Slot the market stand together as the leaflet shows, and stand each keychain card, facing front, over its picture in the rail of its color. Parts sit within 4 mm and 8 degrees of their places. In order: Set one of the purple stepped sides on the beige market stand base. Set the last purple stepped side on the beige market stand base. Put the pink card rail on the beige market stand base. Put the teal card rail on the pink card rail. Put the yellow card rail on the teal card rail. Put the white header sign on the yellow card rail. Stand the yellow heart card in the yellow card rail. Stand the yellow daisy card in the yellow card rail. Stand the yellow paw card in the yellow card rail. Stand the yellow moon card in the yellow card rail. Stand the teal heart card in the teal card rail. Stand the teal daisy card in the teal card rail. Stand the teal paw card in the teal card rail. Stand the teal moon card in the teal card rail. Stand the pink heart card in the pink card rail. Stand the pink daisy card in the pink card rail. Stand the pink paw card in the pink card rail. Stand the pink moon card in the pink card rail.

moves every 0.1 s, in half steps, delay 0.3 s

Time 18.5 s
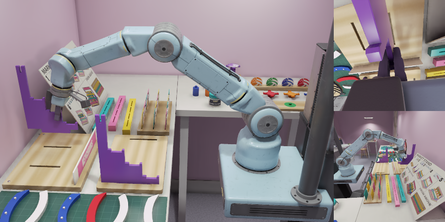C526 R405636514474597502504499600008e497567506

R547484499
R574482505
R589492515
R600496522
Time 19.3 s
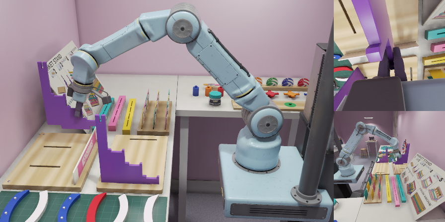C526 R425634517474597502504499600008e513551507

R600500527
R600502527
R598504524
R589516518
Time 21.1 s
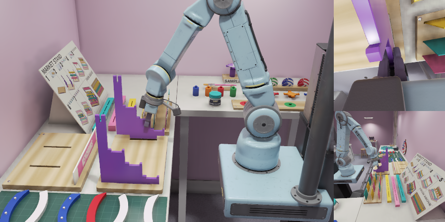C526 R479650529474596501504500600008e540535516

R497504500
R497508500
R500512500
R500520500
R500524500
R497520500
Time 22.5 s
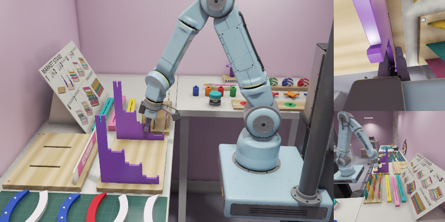C526 R479655529474597501504500600016e536537517

hold
R502478493
R507454490
R510432493
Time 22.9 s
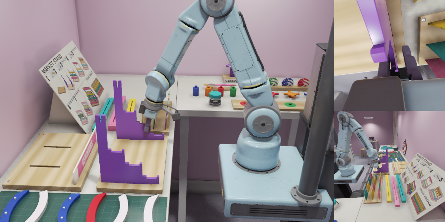C526 R479655529474597501504500600024e536537517

R508426501500502500512
R507440520499512498500
R503462540499522496500
R498482557498528494500
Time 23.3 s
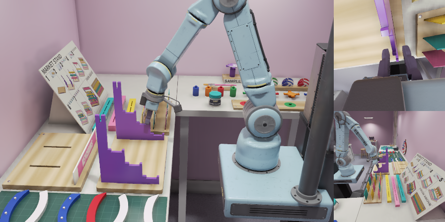C526 R480644527474597501504500600024e544534514

R497490565498532494500
R495494566497534492500
R493496563497534492500
R489498561498534494500
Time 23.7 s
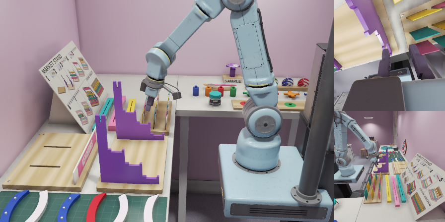C526 R481637537478597504521500598036e550532514

R481500557498534494500
R471504552496536495500
R466506548495534496500
R464506545496534498500
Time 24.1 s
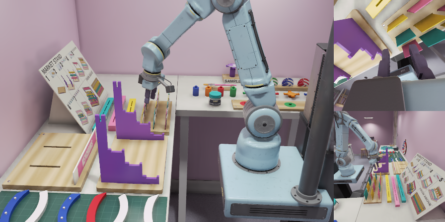C526 R479636551484598507546501589036e544534516

R460506543496534498500e444528505
R457508540495534496500e442532506
R456508541495536496500
R458508544496536498500
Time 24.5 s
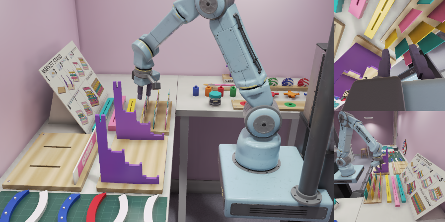C526 R471637561489599508567502574036e534538519

R460508543496534498500
R459508541495534496500
R457506543495534496500
R457508543496534498500
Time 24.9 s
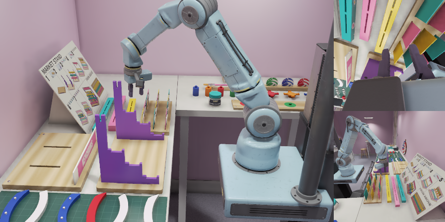C526 R462639570493600506584503554036e522545521

R459508541496534498500
R459508541496536498500
R458508544496536498500
R460514540496532498500
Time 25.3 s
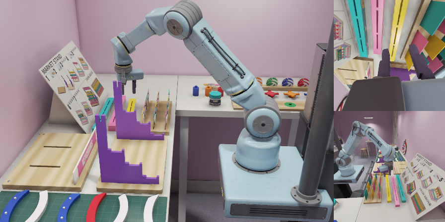C526 R453640579497600504595502530036e511554526

R462526536496526498500
R470548530497518500500
R478566524497510500500
R486562515
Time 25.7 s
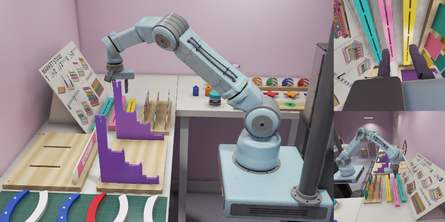C526 R444643588500600501600500505036e501566532

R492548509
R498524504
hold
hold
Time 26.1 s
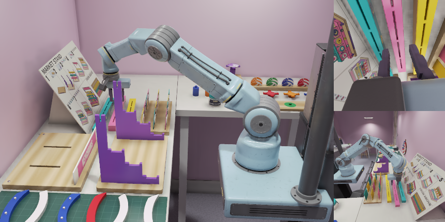C526 R440655592500600500600500499036e495577538

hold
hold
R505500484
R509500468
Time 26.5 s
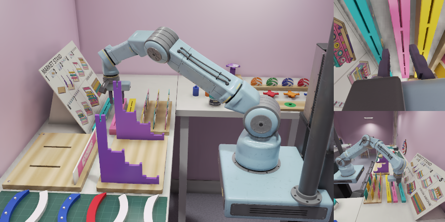C526 R439657592500600500600500499036e494578539

R511500464
R510500473
R506500485
hold
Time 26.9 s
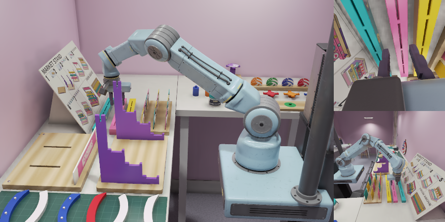C526 R441657588500600500600500499036e495576536

hold
R499516498
R502532499
R502538499502500499500
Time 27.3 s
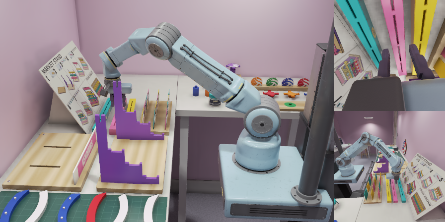C526 R442657585500600500600500499036e496574533

R503536500
R503532500
R503524500
R503512500
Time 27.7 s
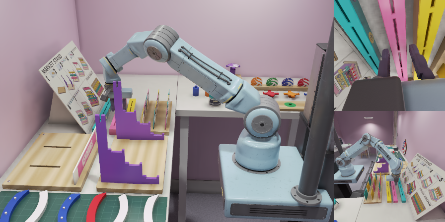C526 R442663585500600500600500499036e494576533

hold
hold
R500500500500500500464
hold
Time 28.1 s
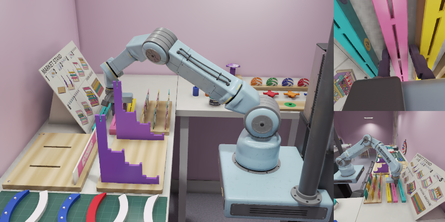C526 R443668585500600500600500499036e493578534

hold
hold
hold
hold
hold
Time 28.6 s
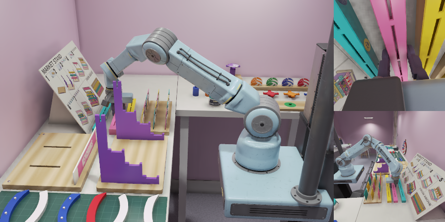C526 R443668585500600500600500499030e493578534

hold
R500478500
R500456500
R502432499
R500422500
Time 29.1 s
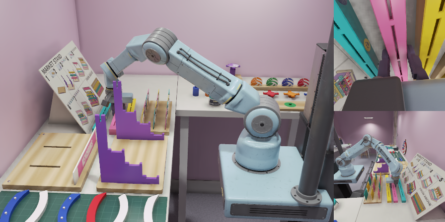C526 R443668585501600500600499499030e493578534

R500430500
R500454500
R500478500
R500492500
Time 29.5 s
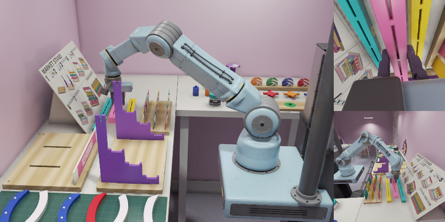C526 R443653585500600501600500499030e497572533

hold
hold
R517484500
R538470497
R564464495
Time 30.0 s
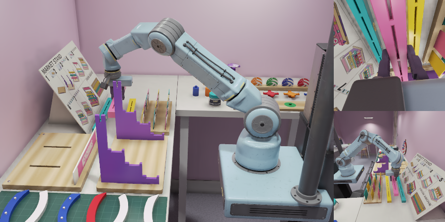C526 R443649585500600501600500499030e498570532

R580472493
R594484492499502498500
R600494490
R600498487500502500500
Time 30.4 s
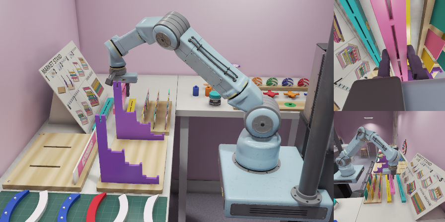C526 R450645585500600501600500499030e503563530

R598498484500502500500e550456480
R585498473499502498500e546462478
R569500463
R554498449500502497500
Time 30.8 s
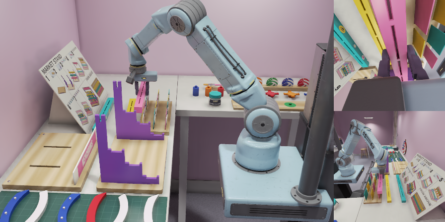C526 R471643583500600501600500498030e516551527

R541498434
R520498417
R506498408
R498498401
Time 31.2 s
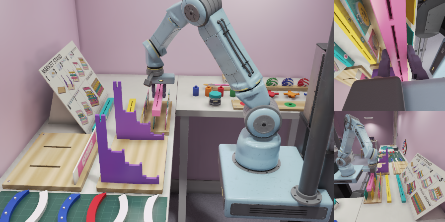C526 R487643575500600501600500496030e526543521

R497498400
R494498396
R494500399
R494500396
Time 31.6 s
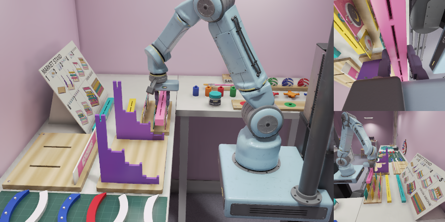C526 R490642556501600501600499496030e533538512

R496498398
R496498398
R496500398
R494504402
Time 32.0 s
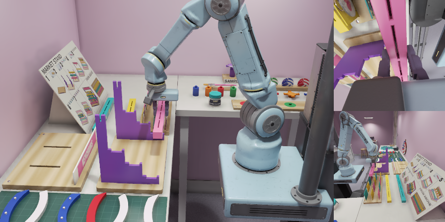C526 R489643533501600501600499496030e540535503

R494512409
R491530432
R489548453
R490550470
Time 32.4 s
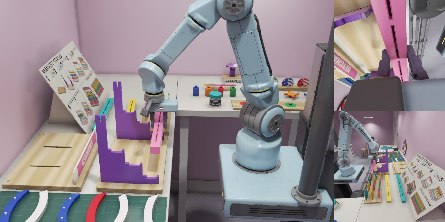C526 R488643511501600501600499496030e544535496

R494538482
R497518492
R499504498
hold
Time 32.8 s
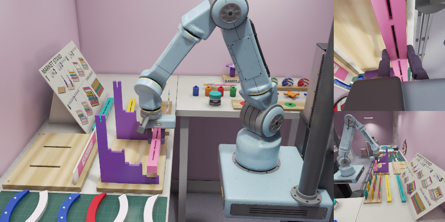C526 R486652500501600501600499496030e538539488

hold
R498502501
R497506502
R496508501
R499512498
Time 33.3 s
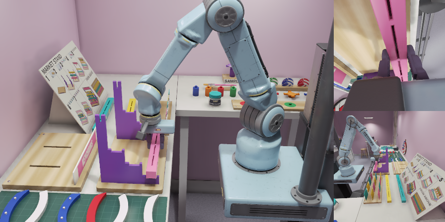C526 R485655499501600500600499496030e535540487

R500518500
R500520503
R498512501
R500502500501500502500
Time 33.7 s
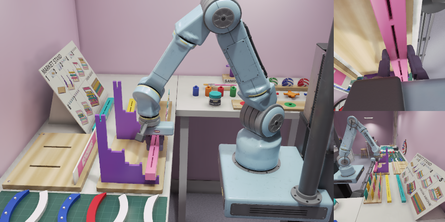C526 R485657499501600500600499496030e533541487

hold
hold
R500502500500500500510
R500502500500500500506
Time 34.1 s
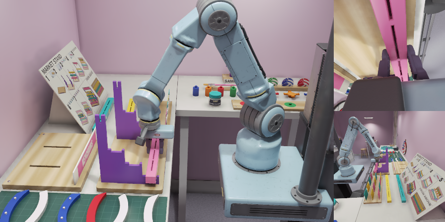C526 R485660499500600501600500496030e531542487

hold
hold
hold
hold
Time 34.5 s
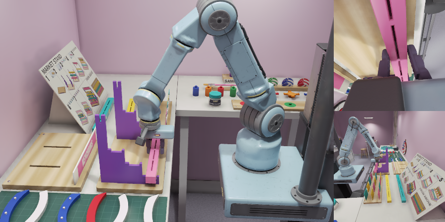C526 R485660499500600501600500496036e531542487

R497494500
R494484499
R497466502
R500448507
R504434522
R505430539
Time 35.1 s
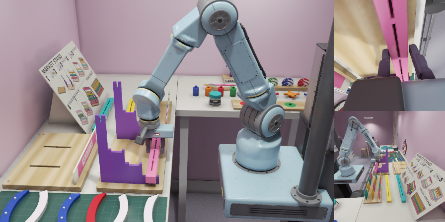C526 R484658499500600501600500496036e532542487

R503452568
R503480593
R502498606
R504500608
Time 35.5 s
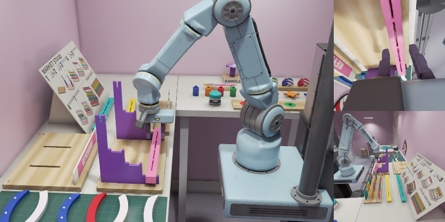C526 R485645503500600501600500496036e542536492

R504500608
R502500609
R503500610
R498502607
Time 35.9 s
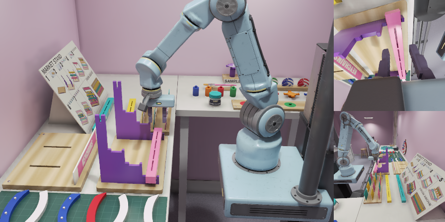C526 R485642525500600500600500496036e540536500

R489502598e457520535
R475502589
R455502577
R439504566
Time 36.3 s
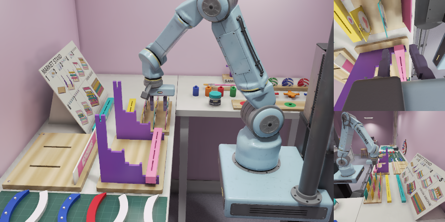C526 R485642549500600500600500496036e533538509

R421506552
R407506543
R398506537
R394506535
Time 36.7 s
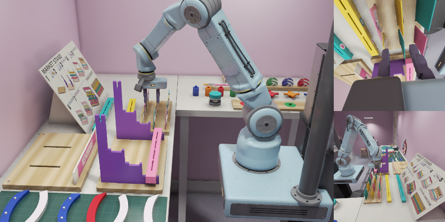C526 R476643566501600500600499496036e522545517

R395506534
R397506533
R403506534
R410506530
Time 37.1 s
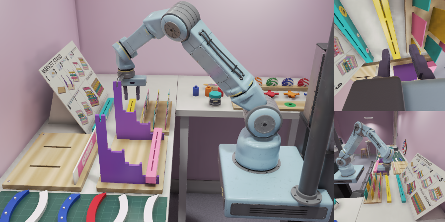C526 R455644574501600500600499496036e507557523

R425520529500500503500
R443542528
R468552521
R488550514
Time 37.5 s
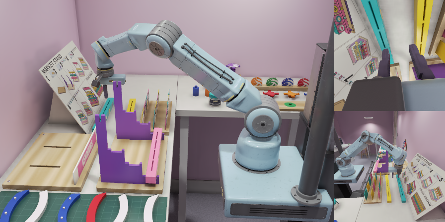C526 R434645581501600500600499496036e495573531

R499534508
R500514503
hold
hold
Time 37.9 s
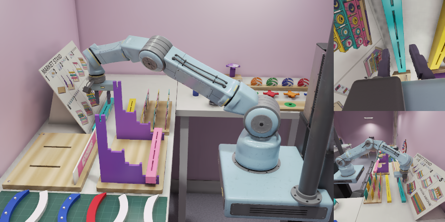C526 R426656586500600500600500496036e490586538

R500502500
R501514502
R501530502
R501538502
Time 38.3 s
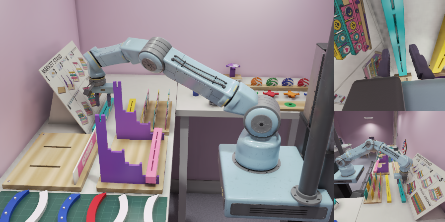C526 R426657586500600500600500496036e489587538

R503538500
R503532500
R503524500
R502514499
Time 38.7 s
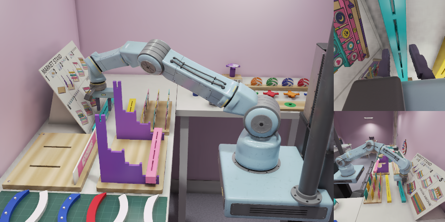C526 R426664586500600500600500496036e488589538

hold
hold
R500498500500500500464
hold
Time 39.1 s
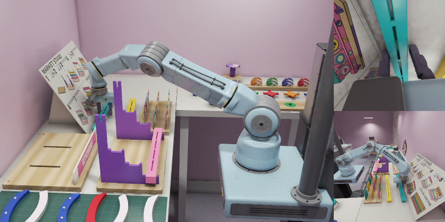C526 R427668586500600500600500496036e488590538

hold
R500500500
hold
hold
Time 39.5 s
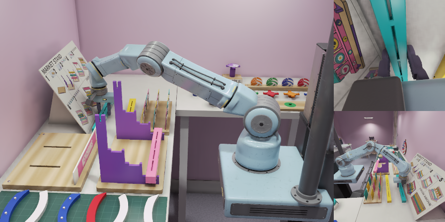C526 R427668586500600500600500496030e488590538

R500480500
R500456500
R500430500
R500422500
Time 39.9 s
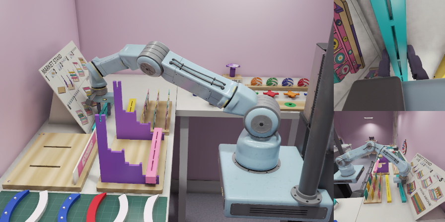C526 R427668586500600500600500496030e488590538

R500432500
R501454502
R501476502
hold
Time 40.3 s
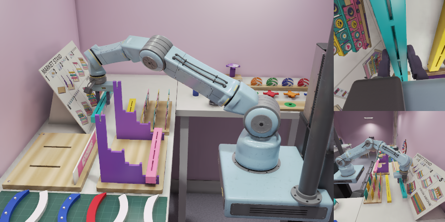C526 R427653586500600500600500496030e490585538

hold
hold
hold
hold
R502500499
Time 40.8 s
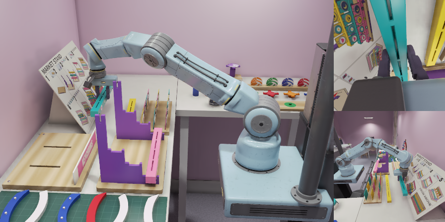C526 R427649587500600500600500496030e491583538

hold
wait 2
R517480500
R536462498
R564454495
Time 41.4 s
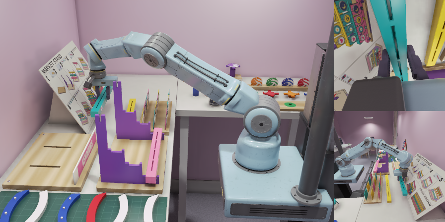C526 R427649586500600500600500496030e491583538

R583466490e543424465
R602480488
R606492488
R609498488
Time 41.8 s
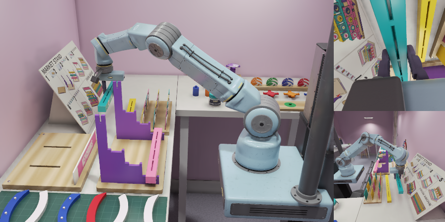C526 R437643586499600500600501496030e496574535

R608498484
R598498476
R585498466499502498500
R565498451
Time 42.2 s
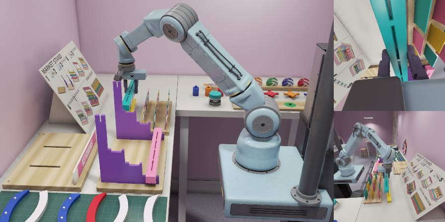C526 R460641583499600500600501496030e508557528

R546498435
R527500417
R510500404
R500498394
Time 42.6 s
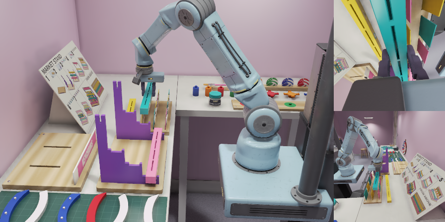C526 R477641575499600500600501495030e520547523

R496498392
R495498394
R494498389
R494498392
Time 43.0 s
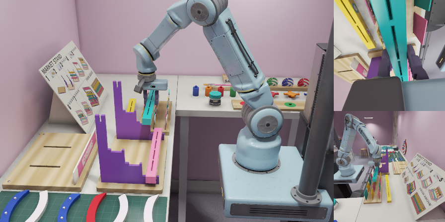C526 R479641554499600500600501495030e528541512

R494498392
R495498391
R495498394
R490502397
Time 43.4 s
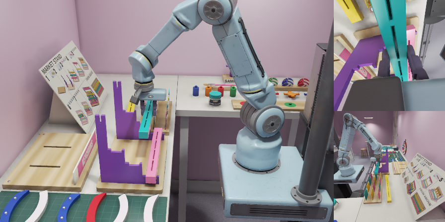C526 R478641530500600500600500495030e534538502

R486504405
R480508430
R477512457
R484508482
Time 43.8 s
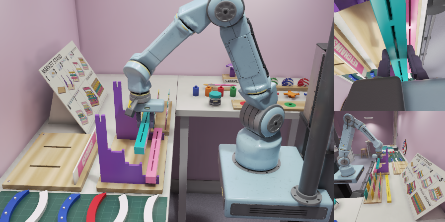C526 R476641507499600500600501495030e537538493

hold
hold
R500498500
hold
